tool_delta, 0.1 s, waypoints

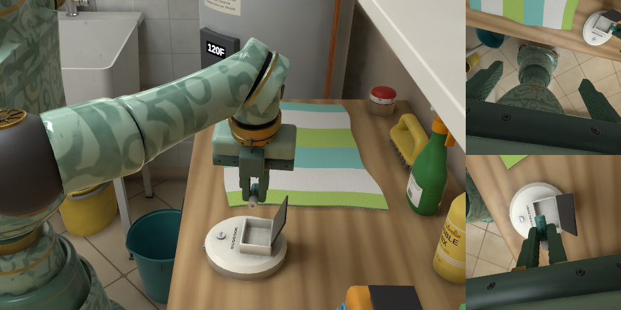R 34 448 581, 3 98 17, 99 0 -14, 13. L -49 180 819, 0 100 0, -2 0 -100, 110. Camera 1460, 0 55 84, 100 0 0

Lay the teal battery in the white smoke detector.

R500503536500500502495 L500500500
